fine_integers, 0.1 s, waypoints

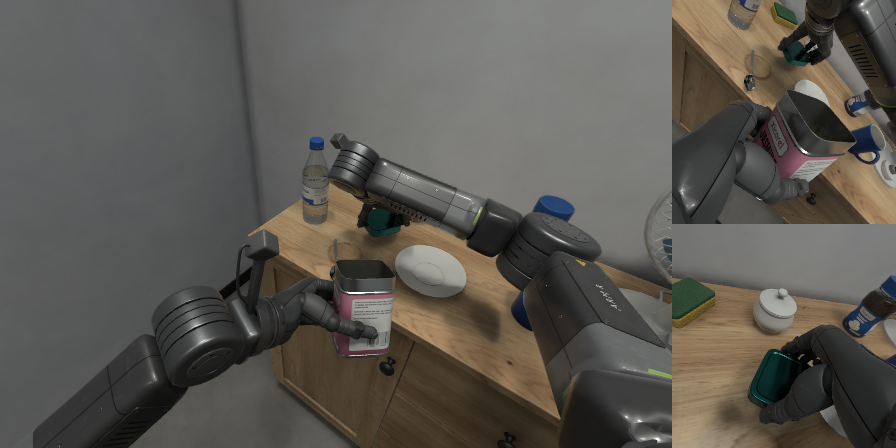R 577 -419 71, 25 -8 -96, -8 -99 6, 76, tips 15 2 126, 21 94 128, 4 93 126, -13 93 121, -27 93 108. L 346 -220 121, -46 -81 -37, -87 33 37, 67, tips 18 -7 125, 20 -89 125, 3 -88 125, -13 -88 122, -28 -85 109. Camera 139 -45 501, 67 -40 -63, -47 -88 6
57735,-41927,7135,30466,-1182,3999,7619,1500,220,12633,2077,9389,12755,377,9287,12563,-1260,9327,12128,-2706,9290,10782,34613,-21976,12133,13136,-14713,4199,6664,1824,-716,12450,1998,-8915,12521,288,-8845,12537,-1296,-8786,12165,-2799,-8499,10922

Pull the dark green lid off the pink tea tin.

58390,-44875,4644,29946,-3788,4078,6110,1718,4302,12304,1987,7736,12956,392,7887,12443,-1236,9097,12147,-2791,9423,10704,34649,-21995,12200,13057,-14785,4247,5233,1866,-5638,11051,2083,-6004,12231,389,-7127,12243,-1248,-8200,12152,-2748,-8341,11021
